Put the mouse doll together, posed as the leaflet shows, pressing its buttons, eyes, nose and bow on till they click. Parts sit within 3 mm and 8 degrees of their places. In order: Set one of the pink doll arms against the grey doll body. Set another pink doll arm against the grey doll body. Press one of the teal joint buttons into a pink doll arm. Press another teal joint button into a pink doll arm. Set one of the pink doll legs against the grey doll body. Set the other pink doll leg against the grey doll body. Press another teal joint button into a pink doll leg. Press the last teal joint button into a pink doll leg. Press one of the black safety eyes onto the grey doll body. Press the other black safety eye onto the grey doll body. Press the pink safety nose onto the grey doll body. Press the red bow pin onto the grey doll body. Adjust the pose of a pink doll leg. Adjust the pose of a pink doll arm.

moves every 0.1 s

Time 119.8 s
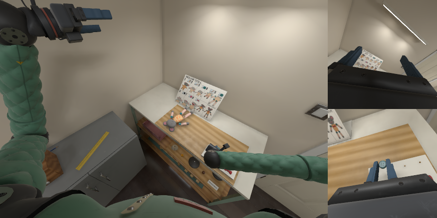C546 R593682335556562555570500429021e677606274 L451514367570507571568463437110e346615312

R471496545501497500500
R471497545500497501500
R471498546500497501500
R472499545500497500500
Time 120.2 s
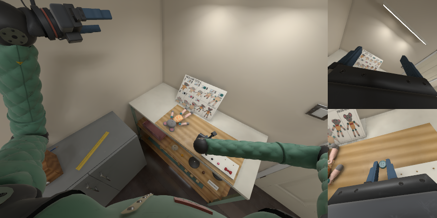C546 R582681354554562557573500432021e667611288 L451514367570507571568463437110e346615311

R472500544500497500500e473508537
R472500545e472506537
R473502545500497501500
R473502545501497500500
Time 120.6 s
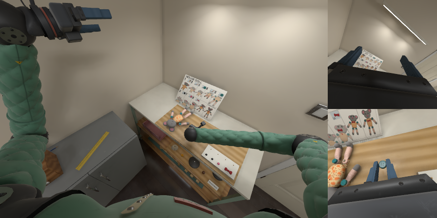C546 R570682374552562559575500434021e656614302 L451514366570507572568463437110e346614311

R473504544501497500500
R472505544500497501500
R473506543500497501500
R474507543500497500500
